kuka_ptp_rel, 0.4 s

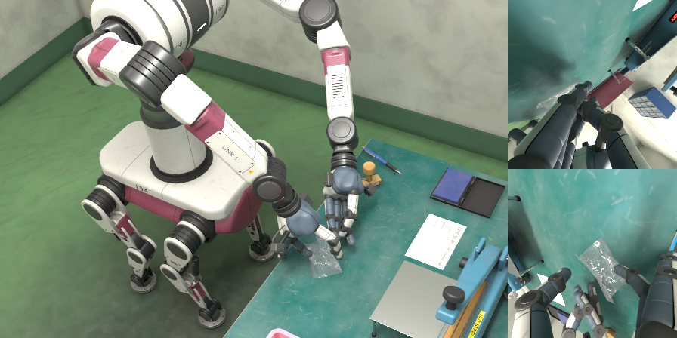R joints 132 22 13 91 -52 -11 -151, 692 -280 47, 40 12 -91, -91 -3 -40, 65, tips 0 -42 145, 23 100 132, 0 41 147, -23 102 129. L joints 94 -4 64 54 1 -3 136, 721 -218 63, 43 -78 -45, 73 2 68, 0, tips 0 -20 138, 23 -9 155, 0 -34 158, -23 -9 155. Torso joints 145. Camera 1226 -1113 1268, -46 56 -69, 83 54 -12

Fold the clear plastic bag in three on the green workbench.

R: PTP_REL {A1 1.01, A2 -0.03, A3 -1.74, A4 2.11, A5 -1.12, A6 2.83, A7 -0.07}
R: GRIP(65.5)
L: SET_thumb({thumb_x 0.0, thumb_y 0.1, thumb_z 1.3})
L: SET_middle({middle_x 0.0, middle_y 7.2, middle_z -1.9})
